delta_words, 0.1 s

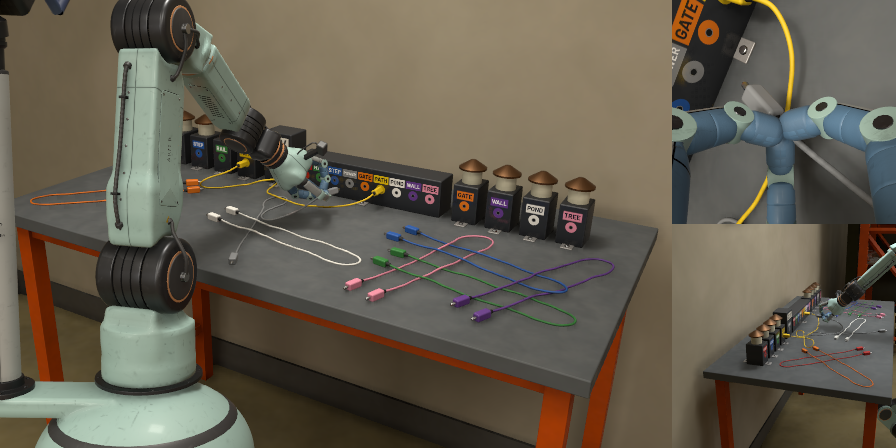R -15 533 1502, 64 66 39, -39 72 -58, 0, tips 0 -9 131, 8 1 134, -7 2 134. Base. Camera 582, 1 37 93, 100 -2 0

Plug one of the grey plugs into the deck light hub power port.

R right 14 down 6 away 27 tipnear 4 ccw 10 tipright 4 open 12t500512490i476490476m524489476 B500500500
